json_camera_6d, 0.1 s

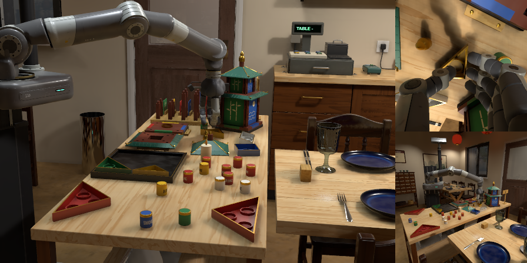R 59 -44 1963, -2 97 25, -19 -25 95, 17, tips 0 -21 175, 30 19 178, 0 19 178, -30 19 178. Base. Camera 515, 2 -97 -25
{"arm": {"position": [0.059, -0.044, 1.963], "rotation": [-0.981, 0.035, -0.191, -0.194, -0.250, 0.949], "gripper": 0.017, "thumb": [0.000, -0.021, 0.175], "index": [0.030, 0.019, 0.178], "middle": [0.000, 0.019, 0.178], "ring": [-0.030, 0.019, 0.178]}, "base": [0.000, 0.000, 0.000]}

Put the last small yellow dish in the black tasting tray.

{"arm": {"position": [0.060, -0.038, 1.968], "rotation": [-0.981, 0.035, -0.191, -0.194, -0.250, 0.949], "gripper": 0.013, "thumb": [0.000, -0.017, 0.175], "index": [0.030, 0.015, 0.178], "middle": [0.000, 0.015, 0.178], "ring": [-0.030, 0.014, 0.178]}, "base": [0.000, 0.000, 0.000]}
